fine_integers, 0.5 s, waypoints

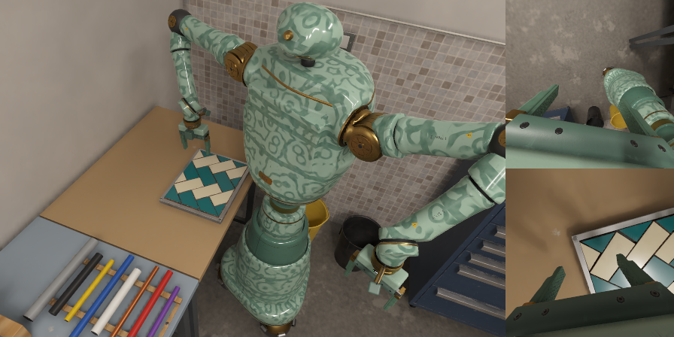R 134 -393 861, -4 9 -99, -41 91 10, 95. L 212 441 997, 0 0 -100, -1 -100 0, 110. Base. Camera 771 495 1808, -54 -48 -69, -72 69 8
13405,-39333,86124,6580,-30465,-1543,9515,21213,44118,99692,31402,-91,31,11000,0,0,0

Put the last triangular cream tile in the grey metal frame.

17518,-42746,91851,4696,-31024,-97,11000,21228,44101,99695,31398,-92,31,11000,5,-5,5
